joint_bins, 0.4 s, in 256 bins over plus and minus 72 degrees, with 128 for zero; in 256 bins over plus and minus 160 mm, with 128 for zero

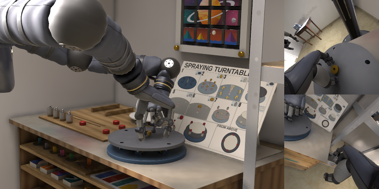R joints 98 70 -117 132 -138 56 -110, 452 -240 152, 0 0 -100, 99 17 0, 36, tips 15 12 124, 15 81 125, 6 44 74, -10 40 66, -21 39 59. L joints 64 10 -62 46 91 -101 -110, 553 71 71, 0 0 -100, 79 61 0, 45, tips 15 -17 124, 24 -77 126, 6 -77 125, -10 -40 63, -21 -39 58. Torso joints 709. Base. Camera 46 -1277 461, 33 93 -18, 94 -34 1

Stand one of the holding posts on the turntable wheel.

128 128 128 128 128 128 128 96 128 128 128 128 128 128 128 128 128 128 128 128 128 128 128 118 144 138 158 127 145 173 120 128 128 128 128 128 128 128 128 128 128 128 130 128 128 129 128 128 128 128
